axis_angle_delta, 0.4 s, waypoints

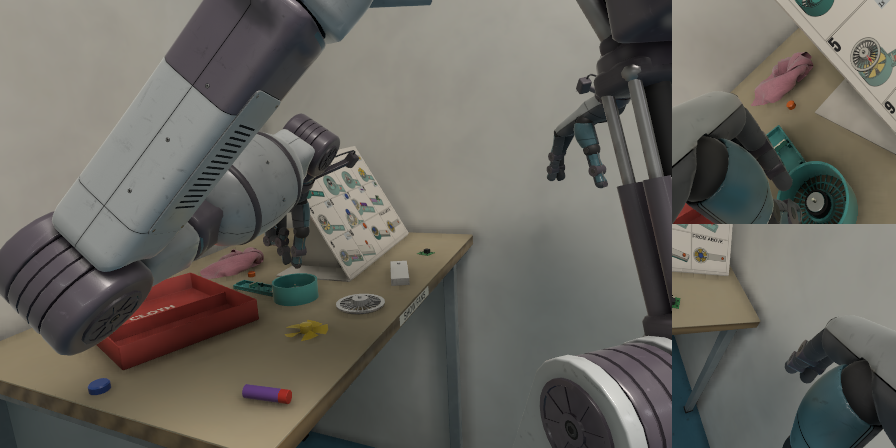R 496 -339 188, 0 0 -100, 100 0 0, 119, tips 21 -14 152, 30 130 154, 6 130 155. L 529 279 92, 1 0 -100, -87 -50 -1, 3, tips 21 -41 153, 24 -75 155, 9 -54 92. Base. Camera -432 378 358, 96 -20 -21, -22 -97 -8

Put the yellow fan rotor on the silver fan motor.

right position: 0.0 0.0 -0.1; rotation: -0.27 0.57 0.77 0.1; thumb: 0.0 0.0 0.0; index: 0.0 0.0 0.0; middle: 0.0 0.0 0.0
left position: -0.5 0.1 0.6; rotation: 0.35 0.94 0.04 0.3; gripper: 0.2; thumb: 0.0 0.0 0.0; index: 0.0 0.0 0.0; middle: 0.0 0.0 0.0
base: 0.1 0.0 0.0
